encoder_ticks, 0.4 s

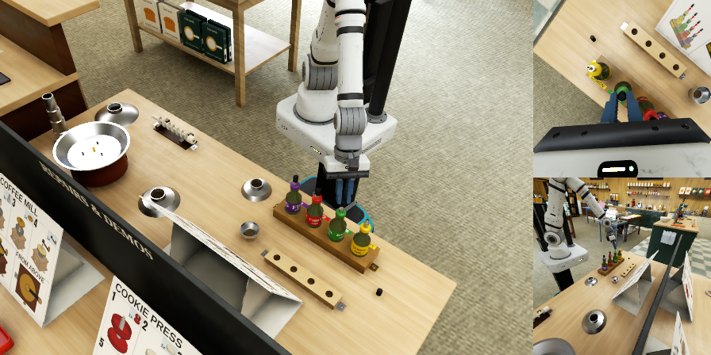R joints -53 15 126 1 21 -2, 344 374 198, 18 25 -95, 81 -59 0, 14. Torso joints 487. Camera 1032 823 1086, -47 -52 -72, -76 66 2
1450,2217,3482,2062,2291,2021,14,487

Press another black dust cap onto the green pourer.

1450,2232,3487,2063,2271,2019,0,487
